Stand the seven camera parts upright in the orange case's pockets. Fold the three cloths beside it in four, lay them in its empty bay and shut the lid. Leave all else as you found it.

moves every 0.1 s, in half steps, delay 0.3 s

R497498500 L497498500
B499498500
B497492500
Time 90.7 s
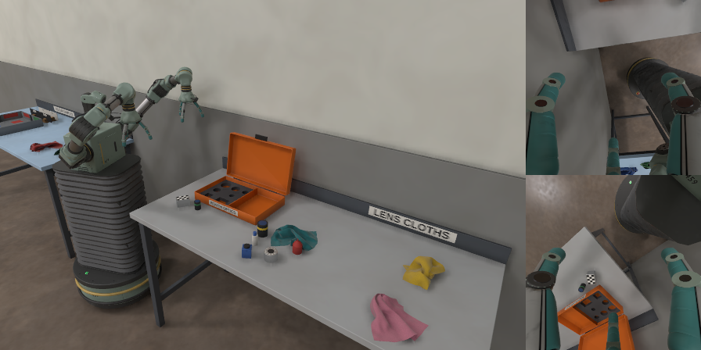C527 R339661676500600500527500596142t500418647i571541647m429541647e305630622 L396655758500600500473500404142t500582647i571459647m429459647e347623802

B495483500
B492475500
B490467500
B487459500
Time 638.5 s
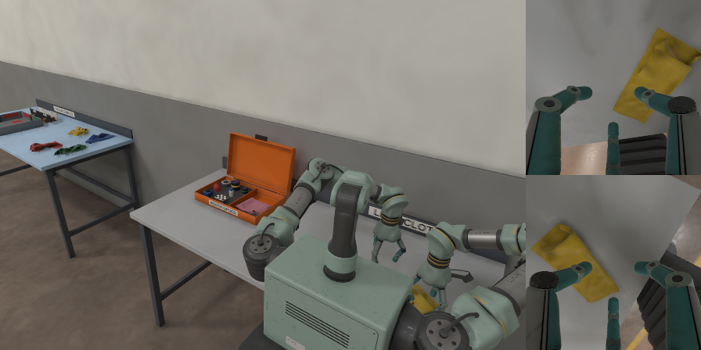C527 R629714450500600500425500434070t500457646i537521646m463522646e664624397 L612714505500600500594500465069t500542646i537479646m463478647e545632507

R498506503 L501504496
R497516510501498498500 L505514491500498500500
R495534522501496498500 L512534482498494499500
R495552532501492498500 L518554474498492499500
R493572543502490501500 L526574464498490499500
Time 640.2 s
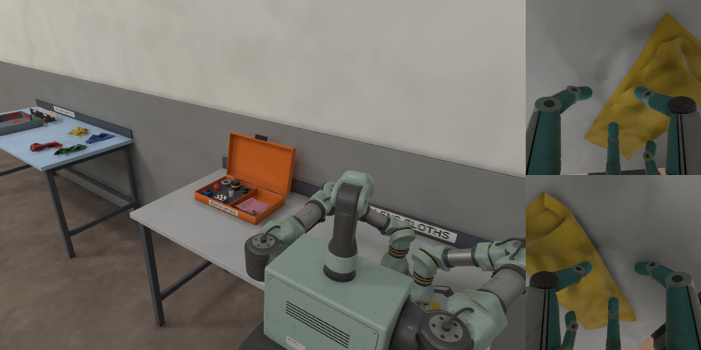C527 R628743462499600502431501427070t500457646i537521646m463522646e661645413 L620742495500600498597499475069t500542646i537479646m463478647e556653503

hold
hold
L497502500
Ri501501501
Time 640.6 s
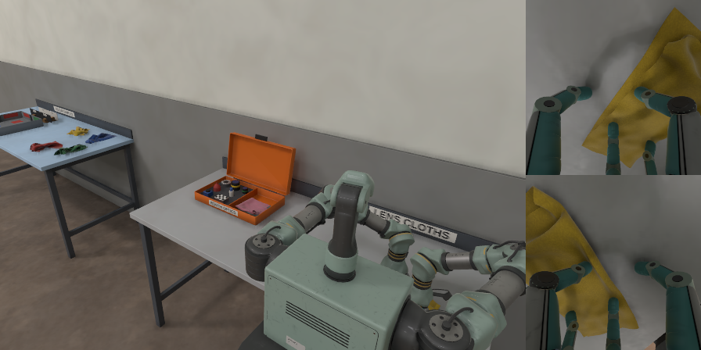C527 R628745462499600502432501427070t500457646i537521646m463522646e661647413 L620745495500600498597499475069t500542646i537479646m463479646e557655503

hold
Ri500500501
R498502499t500506499i493496499m508496499 L497502498t500495499i494504499m506504499
Rt500512498i485492497m515492497 Lt500490499i488507498m513507498
R497502500t500516497i480489495m520489495 Lt500487497i484510496m517510496
Rt500511498i486492497m514492497 Lt500491499i489506498m513506498
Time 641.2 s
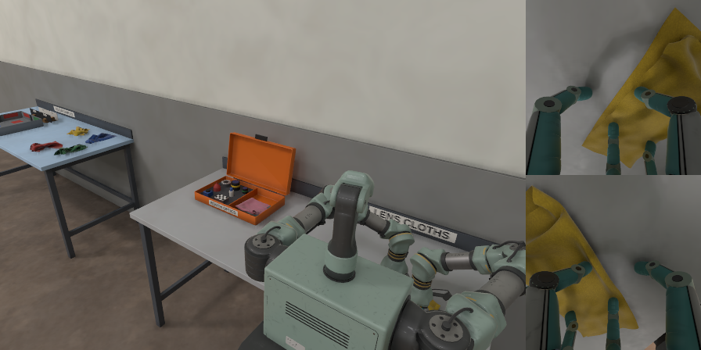C527 R628745462499600501431501427068t500458646i537521646m463521646e661647413 L620745495500600498597499475068t500542646i536479646m463479646e557655502

Rt500506500i494497500m506497500 L498500499m506503499
Ri500500502m500500502 Lt500497501i500500501m500500501
Rt500501501i502501502m498501502 Lt500498501i502499502m498499502
Rt500501501i502501502m498501502 Lt500499501
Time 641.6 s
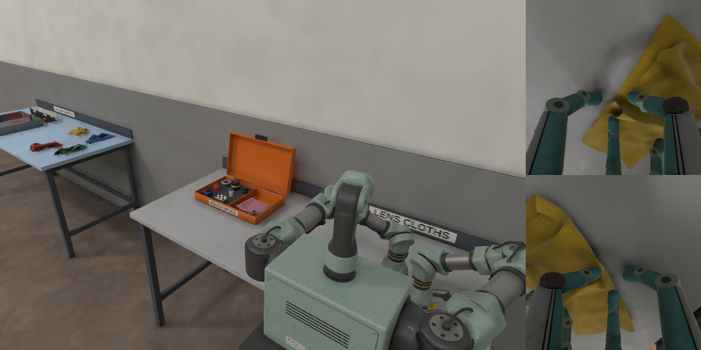C527 R628746463499600502432501427033t500471644i519511642m480511643e661647413 L620745495500600498597499475039t500531644i523487643m478487643e557655503

Rt500498501i504503501m496502501 Lt500502501i504498502m496498502
R498500499t500494502i509505502m491505502 Lt500506501i507496501m493496501
Rt500490501i512507501m489507501 Lt500508501i509495501m490494501
Rt500490501i511506501m489506501 Lt500508501i508495501m490494501
Rt500491501i510505501m491506501 L497502498t500507501i507496501m492495501
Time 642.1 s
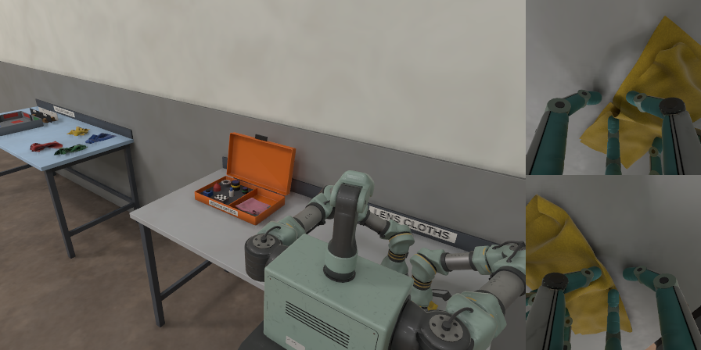C527 R628745463500600502432501427036t500471645i521512645m478512645e661647413 L621745494501600498597499475040t500530646i524486645m477487645e557655503

Ri508504501m492504501 Lt500505500i506497501m494496501
Rt500496500i507504501m494504501 Lt500504500i505497501m495497501
Rm494503501 Li505497501
R497502500t500503500i498499501m503499500 Lt500498500i498501500m502501500
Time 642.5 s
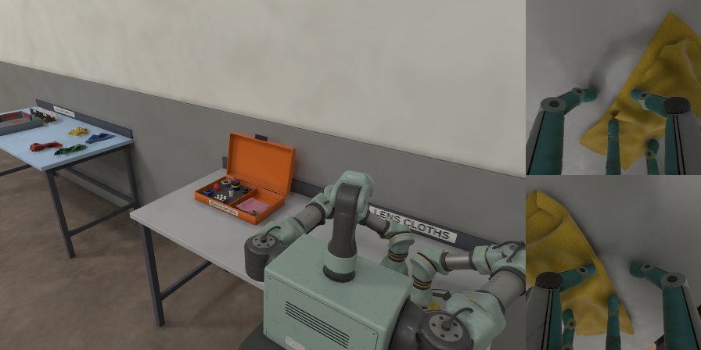C527 R628745463499600502432501427058t500462646i532518646m468518646e661647413 L620745495501600498597499475059t500538647i532482646m468481646e557655503

R497502500t500511498i488493498m513493497 L497502498t500490498i489506497m511507497
Rt500518496i480489495m521488494 Lt500483496i481511494m519511494
Rt500517495i478488493m521488493 Lt500483495i479512493m520512493
Rt500511498i488493497m511493497 Lt500489498i488507497m512507497
